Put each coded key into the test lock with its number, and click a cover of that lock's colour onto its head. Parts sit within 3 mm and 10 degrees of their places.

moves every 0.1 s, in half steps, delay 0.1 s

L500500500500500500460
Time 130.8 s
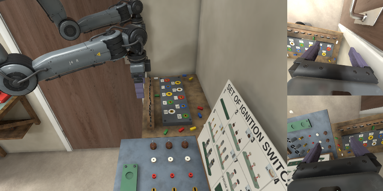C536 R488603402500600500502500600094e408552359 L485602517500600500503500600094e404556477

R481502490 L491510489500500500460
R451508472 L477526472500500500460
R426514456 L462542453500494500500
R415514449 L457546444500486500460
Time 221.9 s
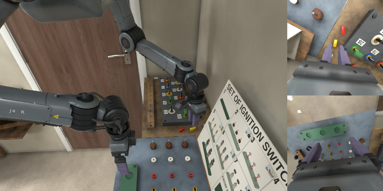C536 R473634343500600500501500600094e395538319 L544657402500600500467500594024e481570458

hold
L500502500
hold
hold
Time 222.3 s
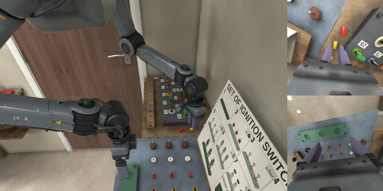C536 R473637343500600500501500600094e395542320 L544660402500600500467500594024e480575458

hold
L500516500
L500530500
L502532500
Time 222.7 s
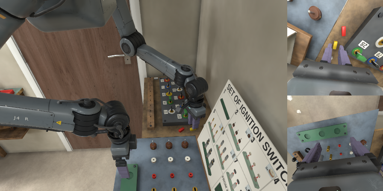C536 R473637343500600500501500600094e395543320 L544662402500600500467500594024e481575458

L502528502500500498500
L500518502
hold
hold
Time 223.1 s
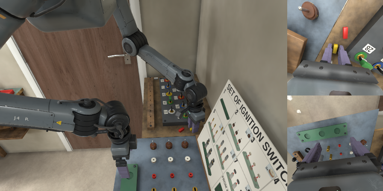C536 R473637343500600500501500600094e395543320 L544668402500600500467500595024e483575457

L500500500500500500477
hold
hold
hold
hold
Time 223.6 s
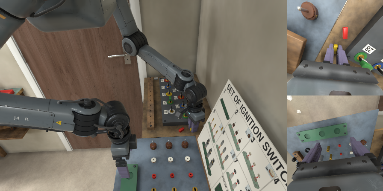C536 R473637343500600500501500600094e395543320 L544668402501600500467500595012e483575457

hold
hold
hold
L500466500
L498430502500498500500
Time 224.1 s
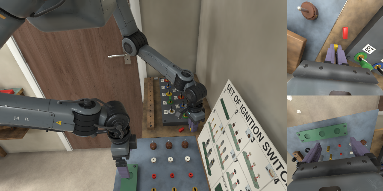C536 R473637343500600500501500600094e395543320 L544667402500600500467500595011e483575457

L492418519500490500500
L487422539500480500500
L478448568502466502500
L472478591502454502500
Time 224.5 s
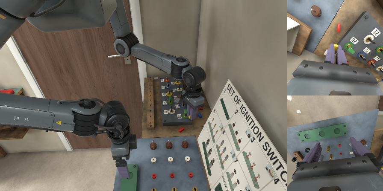C536 R473637343500600500501500600094e395543320 L542649408501600499457501590011e473577461

L469494599500448500500
L467500601500448500500
L469502599500448500500
L469502599502448500500
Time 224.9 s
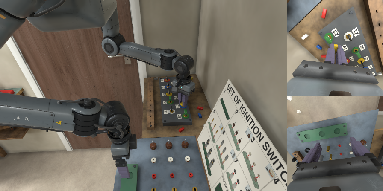C536 R473637343500600500501500600094e395543320 L535648430500600499425501567011e456577468

L469500599502448500500
L469500601502448500500
L469502599500448500500
L470504595500450500500
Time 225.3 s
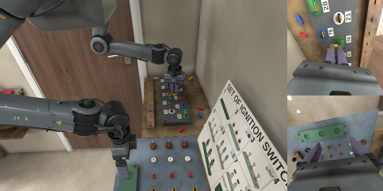C536 R473637343500600500501500600094e395543320 L528648452501600500405500531011e442575469

L475516579502458500500
L483524560502470500500
L491518533502484500500
hold
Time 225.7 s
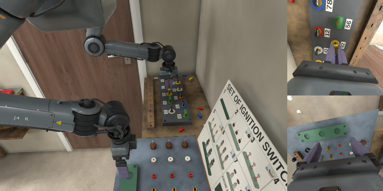C536 R473637343500600500501500600094e395543320 L523652469501600501400500503011e435573462

hold
hold
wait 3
L502498500
hold
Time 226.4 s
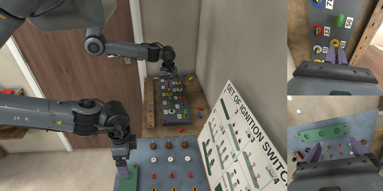C536 R473637343500600500501500600094e395543320 L522652469500600501400500503011e435573463

hold
hold
L502502500e502500504
L504506502e504502504
L504510502e504502502
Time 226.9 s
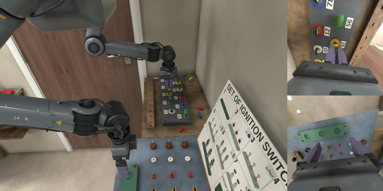C536 R473637343500600500501500600094e395543320 L523652469500600501400500503011e435573463

L502512500e504502502
L498516498e502500504
L496518500e502500502
L498518500e502500502
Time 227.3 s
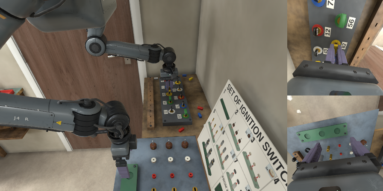C536 R473637343500600500501500600094e395543320 L523655469500600501400500503011e436573464

L498518498e502502502
L496518498e502502502
L496514498e500502500
L496500498e496500498
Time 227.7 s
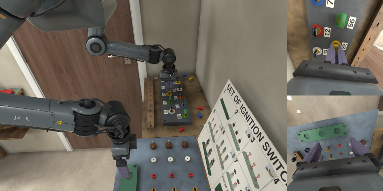C536 R473638343500600500501500600094e395543320 L523655469500600501400500503011e437573464

L496486498e492498497
L498484500e494496497
Le498498498
L500498500
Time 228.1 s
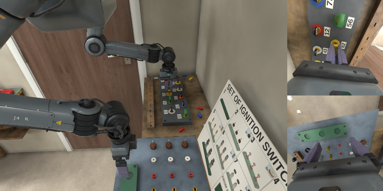C536 R473637343500600500501500600094e395543320 L523653469501600501400501503011e436573464

hold
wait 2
L502508500
L502516500500500500511
hold
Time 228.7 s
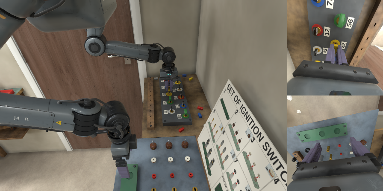C536 R473637343500600500501500600094e395543320 L523654469500600501400500503011e436573464

L500502500
hold
hold
hold
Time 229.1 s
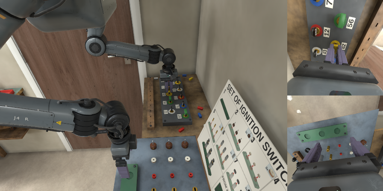C536 R473637343500600500501500600094e395543320 L523655469500600501400500503019e436573464

L500496500
L500466498
L505440492
L527448466498496500500
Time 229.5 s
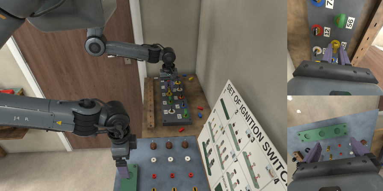C536 R473637343500600500501500600094e395543320 L523650468501600501400501503022e435573463

L549470438498494500500
L561486422500494500500
L563496420500492500500
L563498420500492500500
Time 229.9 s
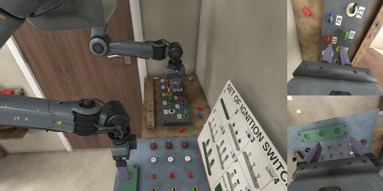C536 R473637343500600500501500600094e395543320 L532644457501600500400501499022e443575466

L563498418500494500500
L563500418498494500500
L561502418498492500500
L559508421500492500500
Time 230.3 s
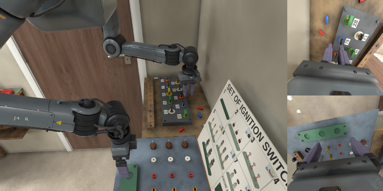C536 R473637343500600500501500600094e395543320 L546644439500600500400500494022e460577464

L554520431500494500500
L532540457
L511558483e521496486
L500562500e512498495
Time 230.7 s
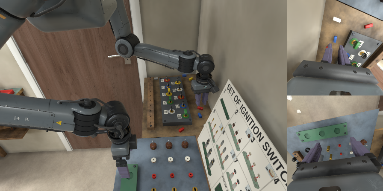C536 R473637342500600500501500600094e395543319 L558649424500600500401500489022e475576456

L498552502e510498495
L500528498
hold
hold
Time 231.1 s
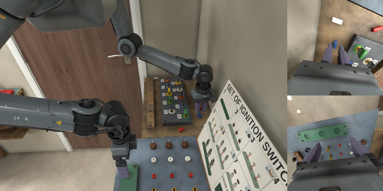C536 R473637343500600500501500600094e395543320 L557660424500600500401500489022e478576455

hold
hold
L500516502
L500532502
L500534500
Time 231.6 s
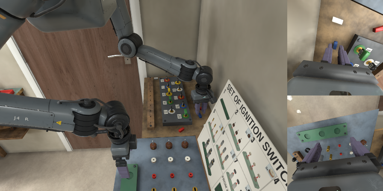C536 R473637343500600500501500600094e395543320 L557662424500600500401500489022e478576455

L500528498
L502516500
hold
hold
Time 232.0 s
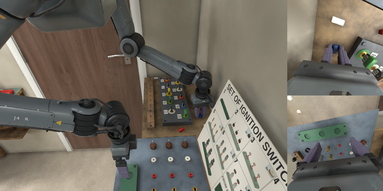C536 R473637343500600500501500600094e395543320 L558667424500600500401500489022e480575453

L498500500500500500478
hold
hold
hold
hold
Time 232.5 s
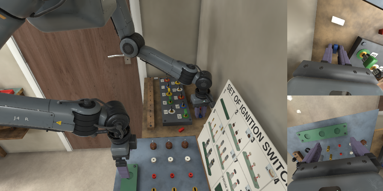C536 R473637343500600500501500600094e395543320 L557667424500600500401500489021e480575453

hold
hold
hold
L500464500
L498428502
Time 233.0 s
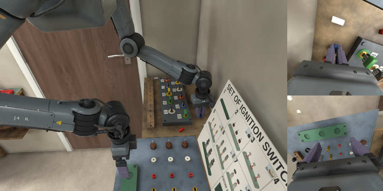C536 R473637343500600500501500600094e395543320 L557667424500600500401500489011e480575453

L483416514500502500500
L464422527500506500500
L442450547500512500500
L427482559500516502500
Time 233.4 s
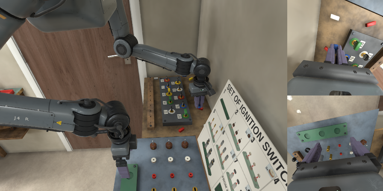C536 R473637343500600500501500600094e395543320 L554650427501600500400501491011e470577459

L430510554500514502500
L447524541502510500500
L474518522502506500500
L493506509
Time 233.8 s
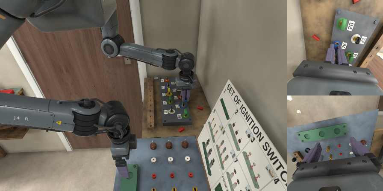C536 R473637343500600500501500600094e395543320 L539651438501600500400501501011e455577465

hold
hold
hold
hold
L500508500
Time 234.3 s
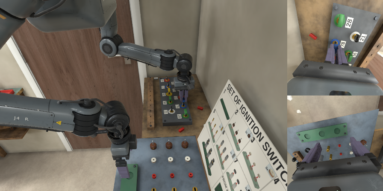C536 R473637343500600500501500600094e395543320 L538651439501600500400501502011e454577466

L500516500
L500520500
L500520500
L500518500
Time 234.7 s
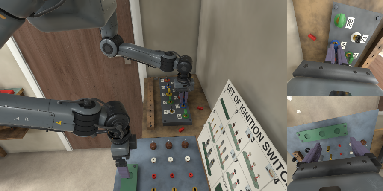C536 R473637343500600500501500600094e395543320 L539655439501600500400501502011e455577465

L498518500
L498518500
L498514500
L498500500
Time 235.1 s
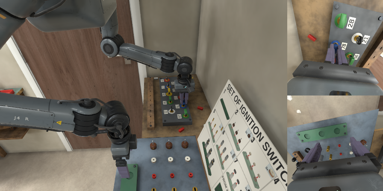C536 R473638343500600500501500600094e395543320 L539655439500600500400500502011e455577465

L498486500
L498484500
L500492500
L500498500
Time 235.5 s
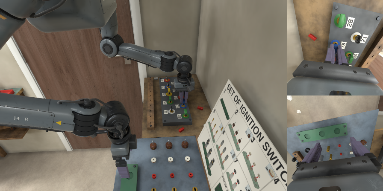C536 R473637343500600500501500600094e395543320 L539653439501600501400501502011e454577466

hold
hold
hold
L500508500
L500516500500500500511
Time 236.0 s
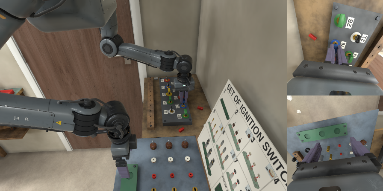C536 R473637343500600500501500600094e395543320 L539653439501600500400501502011e454577466

hold
hold
L500500500
hold
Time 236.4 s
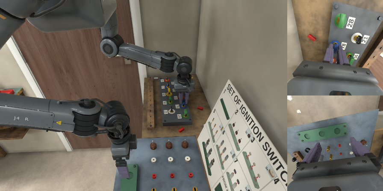C536 R473637343500600500501500600094e395543320 L539655439501600500400501502022e455577465

hold
L500496500
L500468498500504500500
L502442496500512500500
L505454488502530500500
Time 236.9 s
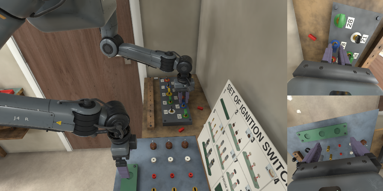C536 R473637343500600500501500600094e395543320 L539652439501600500400501503022e454577466

L506480477504548500500
L508494473504556500500
L508500475504558500500
L508500475504558498500
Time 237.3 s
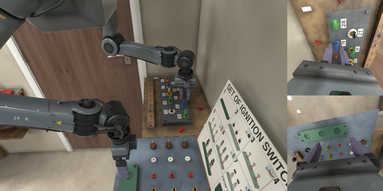C536 R473637343500600500501500600094e395543320 L540646435502600502406501535022e456577469

L506500475504556498500
L508500475504556498500
L508500473502558498500
L508500475502558498500e527498512
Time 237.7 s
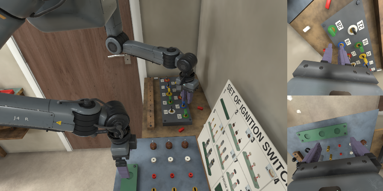C536 R473637343500600500501500600094e395543320 L542646428506600504435500576022e462577472

L510500473502556496500e531498513
L525498466502554496500e540498500
L538500451502552496500
L557500437500544498500
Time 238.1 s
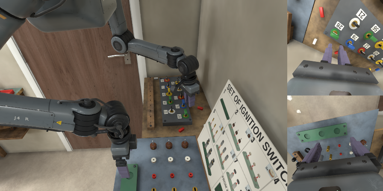C536 R473637343500600500501500600094e395543320 L545646423510599503468500595022e469577473

L566506434500534498500
L563528438500524498500
L550550453500518498500
L530558473500510498500
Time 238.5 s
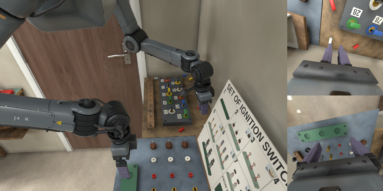C536 R473637342500600500501500600094e395543319 L558649409512599501496500600022e486574465

L511556491
L500534500498500500500
L500510502
hold
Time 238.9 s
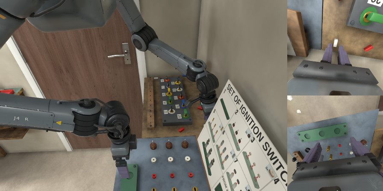C536 R473637343500600500501500600094e395543320 L562659405512599500501500600022e494571461

hold
hold
hold
L500516500
L500532500
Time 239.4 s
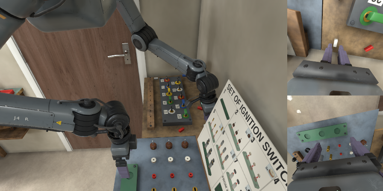C536 R473637343500600500501500600094e395543320 L562659405513599500501500600022e494571461

L500534500
L500528500
L500516500
hold
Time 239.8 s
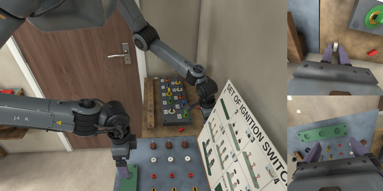C536 R473637343500600500501500600094e395543320 L562666405512599500501500600022e496570459

hold
L498500500500500500478
hold
hold
hold
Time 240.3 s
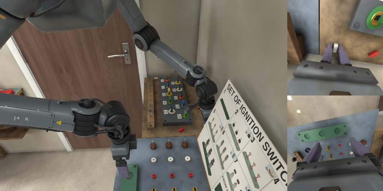C536 R473637343500600500501500600094e395543320 L562667405513599500501500600022e496570459

hold
hold
hold
hold
L500468500
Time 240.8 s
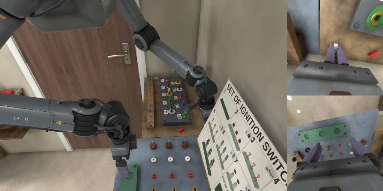C536 R473637343500600500501500600094e395543320 L562667405513599500501500600011e496570459

L500434500
L492420505500492500500
L483422512500480500500
L468452521500464502500
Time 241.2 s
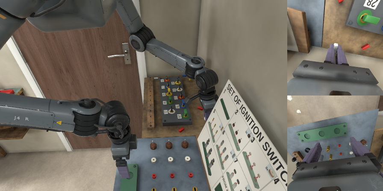C536 R473637343500600500501500600094e395543320 L560651406513599500494501600011e488573464

L454484528500450502500
L447500533502442500500
L447502533502442500500
L448500531500444500500
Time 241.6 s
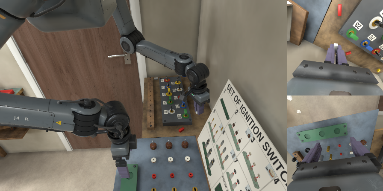C536 R473637343500600500501500600094e395543320 L551649412511599505459500591011e479576467

L449500533500442500500
L449502533500442500500
L449502533500444500500
L448500531500444500500
